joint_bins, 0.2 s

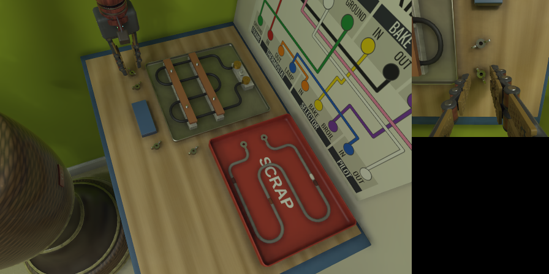R joints -31 9 39 100 -1 32 -66, 453 252 62, 1 0 -100, -99 -12 -1, 31. Torso joints 261. Camera 473 -305 651, 19 41 -89, 95 -30 7

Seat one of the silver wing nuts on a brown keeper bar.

128 129 129 129 131 125 93 61 128
